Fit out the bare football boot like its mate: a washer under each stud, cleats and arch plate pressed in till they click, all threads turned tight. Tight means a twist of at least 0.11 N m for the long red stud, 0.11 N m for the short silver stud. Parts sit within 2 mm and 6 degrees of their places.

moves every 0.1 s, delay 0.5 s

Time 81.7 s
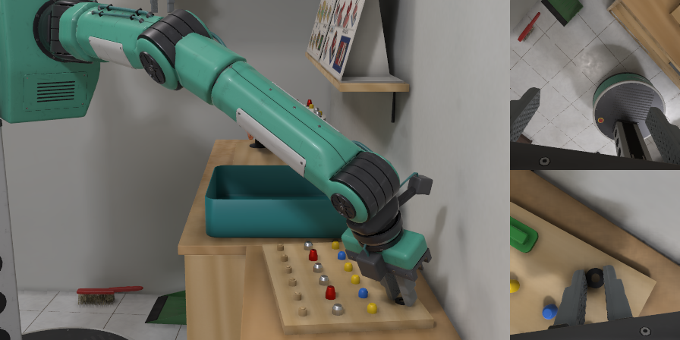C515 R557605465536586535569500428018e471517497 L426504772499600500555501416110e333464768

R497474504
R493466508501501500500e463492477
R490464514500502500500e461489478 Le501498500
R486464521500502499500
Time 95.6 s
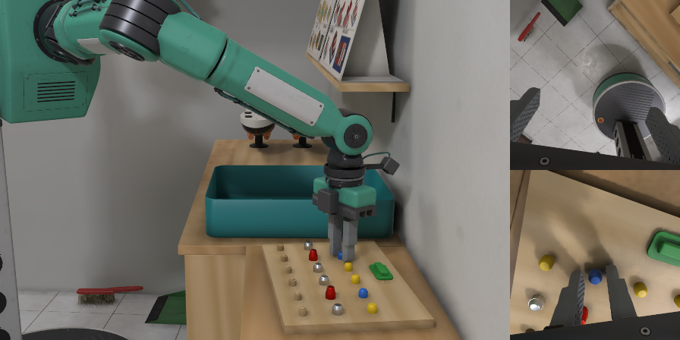C515 R539606507500600501555501417023e458506489 L426504772499600500555501416110e333464768

hold
hold
hold
hold
hold
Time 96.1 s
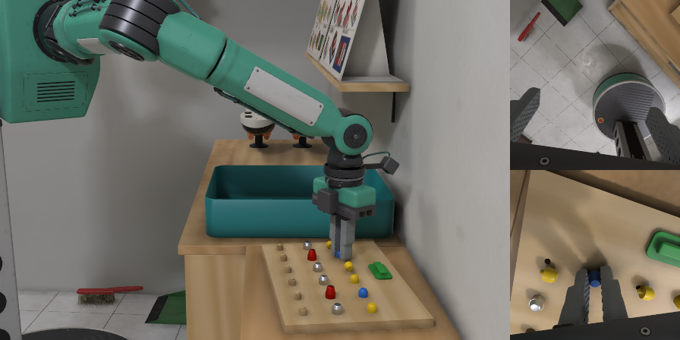C515 R539606507500600502555501417013e458506489 L426504772499600500555501416110e333464768

hold
R499485500
R496471501
R485463509
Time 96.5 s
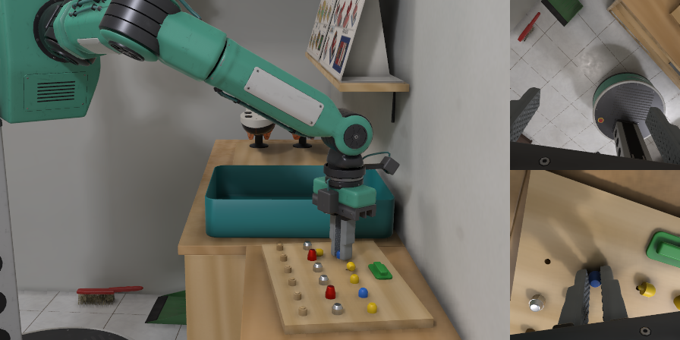C515 R539606507500600502555502417013e458506489 L426504772499600500555501416110e333464768

R471462517
R459466524500499500500e467481489
R451473530e465483490
R448478534e466483492
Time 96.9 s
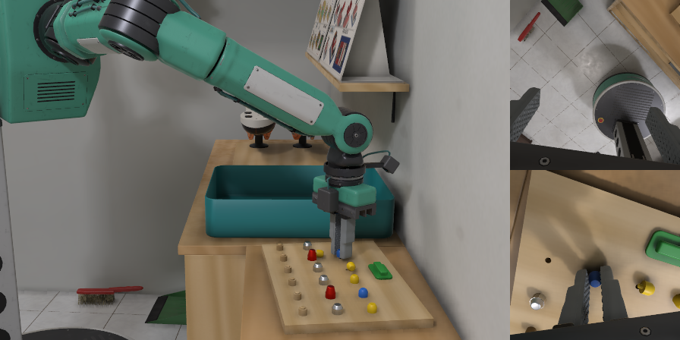C515 R539602507500600502555501417013e456504488 L426504772499600500555501416110e333464768

R450481538e473486495
R457483545500499501500e485490498
R465484552e498497500
R473486558501499501500e512506502
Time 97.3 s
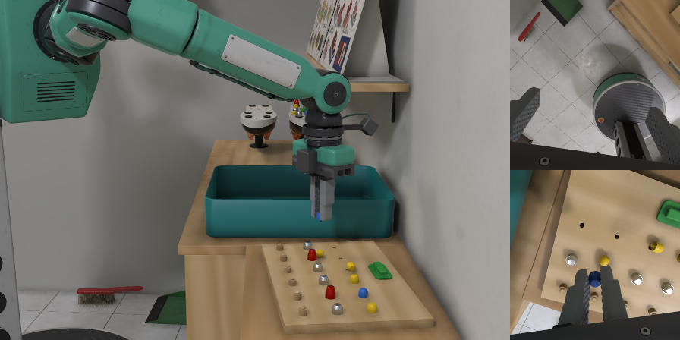C515 R525587515501600501556500417013e441496483 L426504772499600500555501416110e333464768

R480488561501499500500e524513504
R487489563
R493490564
R497490564501499501500
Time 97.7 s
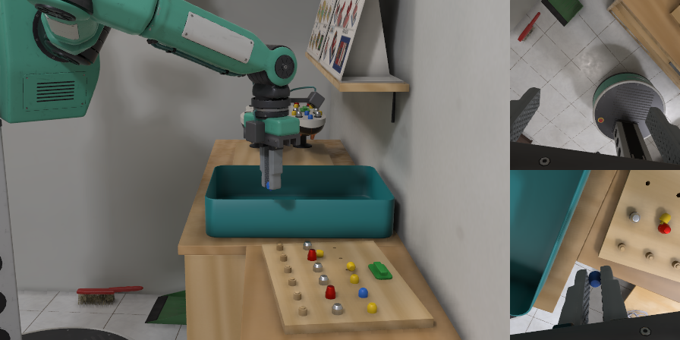C515 R504579532500600500557500418013e433491482 L426504772499600500555501416110e333464768

R500491565
R501491565
R502492564500499500500
R502492564e559536553
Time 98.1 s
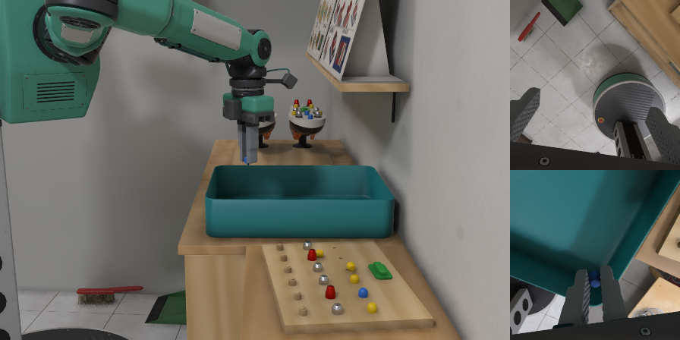C515 R497573559500600500558500418013e449499485 L426504772499600500555501416110e334464768

R502491564
R502491564501499499500
R502492564
R502491564500499500500
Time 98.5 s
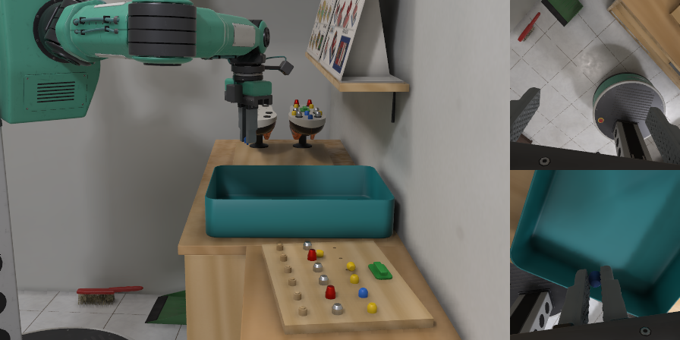C515 R497569588499600500559501419013e476517501 L426504772499600500555501416110e333464768

R501491564e530504568
R502492563501499500500e524491565
R502491563e519483563
R502491563501499499500e514485564
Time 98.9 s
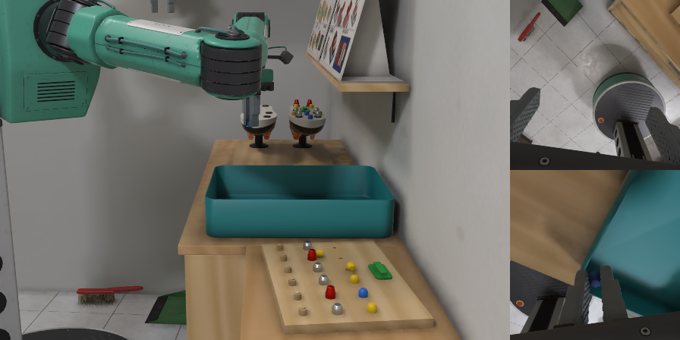C515 R498566616500600500560500420013e497529528 L426504772499600500555501416110e333464768

R503493561e508492563
R502501555500499500500e503499556
R502508545e500501543
R502515524501499500500e498507524
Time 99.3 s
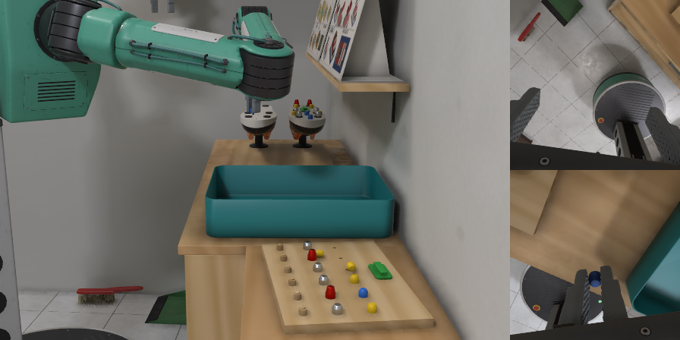C515 R499562645499600500561500421013e508527558 L426504772499600500555501416110e333464768

R501518507e498511507
R500513498e499507499
R500504497
hold
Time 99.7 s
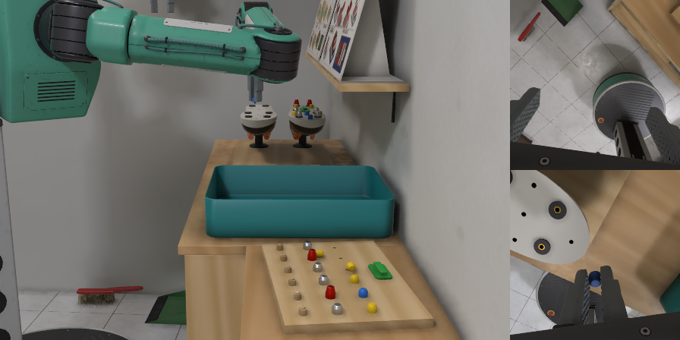C515 R500560669499600499562500421013e510524578 L426504773499600500555501416110e333464768

hold
hold
hold
R500500497
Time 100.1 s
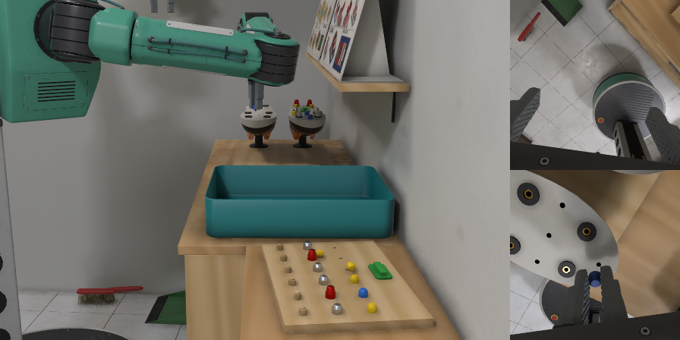C515 R500567676499600499562500422013e510527584 L426504772499600500555501416110e333464768

hold
R500499498
R500499498
hold
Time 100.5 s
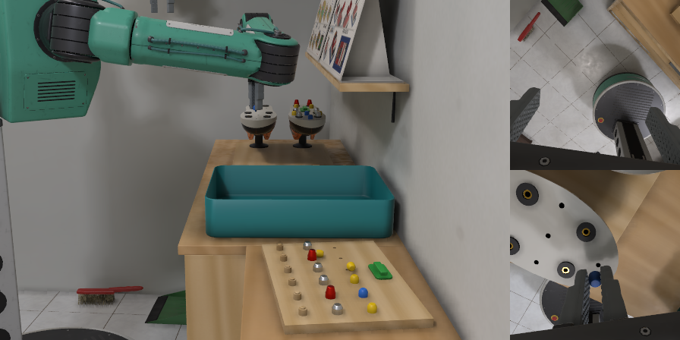C515 R500567676499600500562500422013e510527584 L426504773499600500555501416110e333464768

R499500499
R500505499
R501511499
R501511499
R501508499
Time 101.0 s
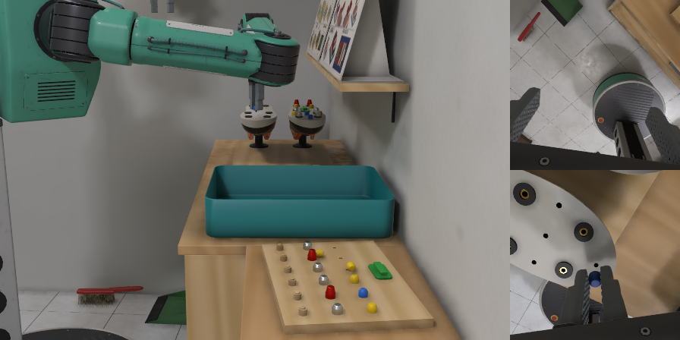C515 R501567675499600500562500422013e510527583 L426504773499600500555501416110e333464768

R500508499
R499511499
R500511499
R500513499
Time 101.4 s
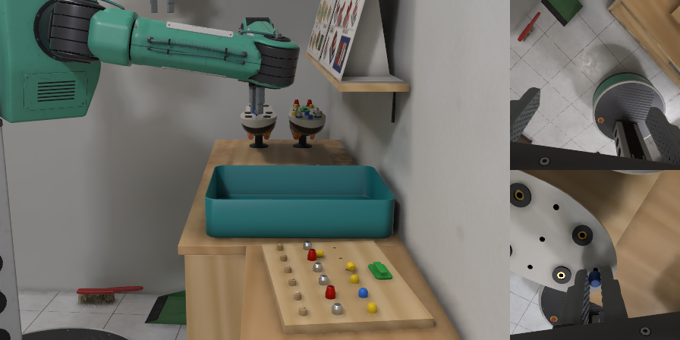C515 R501571675499600500562500422013e509529583 L426504773499600500555501416110e333464768

R499513499
hold
R499506499
R500498499
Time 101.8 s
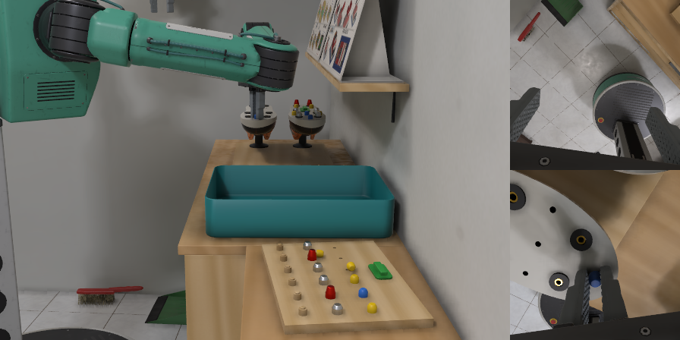C515 R501573675500600500562500422013e509530583 L425504772499600500555501416110e333464768

R499496499
hold
hold
hold
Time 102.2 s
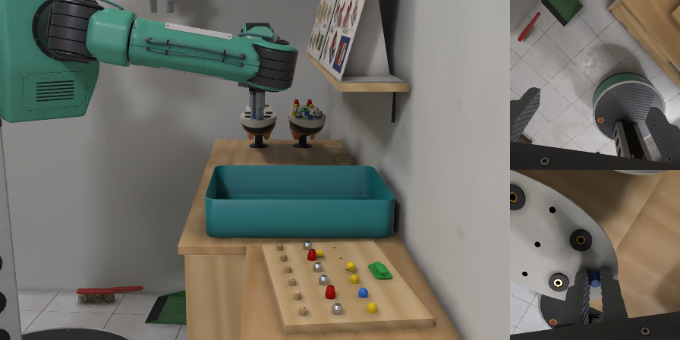C515 R501573675499600500562500422013e509530583 L425504772499600500555501416110e333464768

R499499499
hold
hold
hold
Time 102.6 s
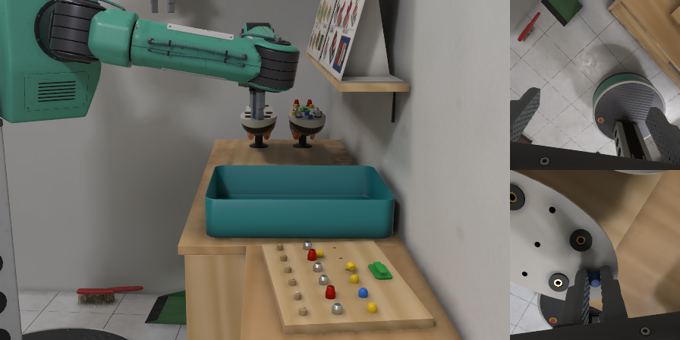C515 R501573675499600500562500422013e509530583 L426504773499600500555501416110e333464768

R499499499500500500510
hold
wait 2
R500484498
R500470495
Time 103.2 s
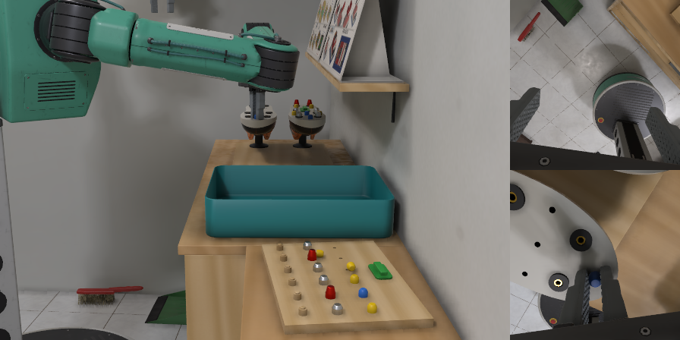C515 R501573675499600500562500422023e509530583 L426504773499600500555501416110e333464768

R498468479
R496477460
R496488444500499500500
R495499436
R495506434
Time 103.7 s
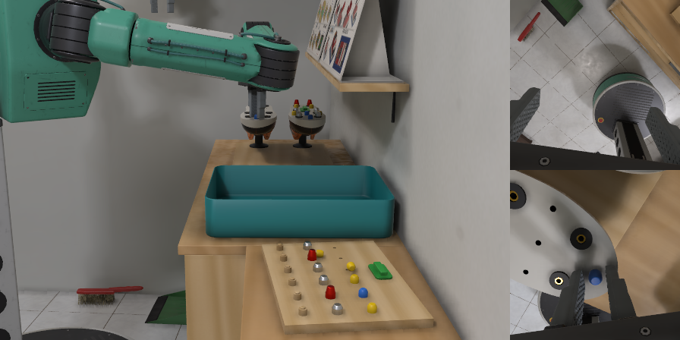C515 R501568675499600500562500422023e510527583 L426504773499600500555501416110e333464768

R495508434
R494509435500499500500
R494509435
R494509435
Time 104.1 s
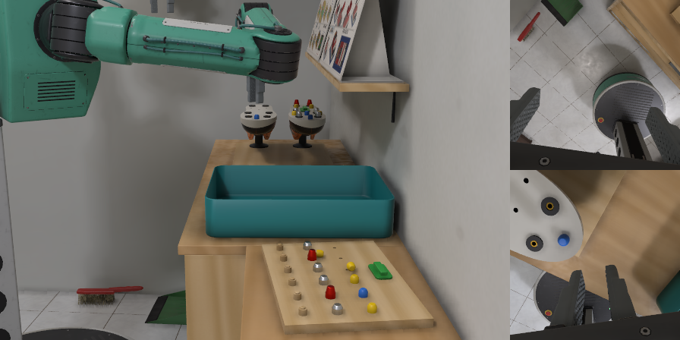C515 R500561656500600500563500423023e509525561 L426504772499600500555501416110e333464768

R494509434499499500500
R494509435
R495509436
R495509436500499501500
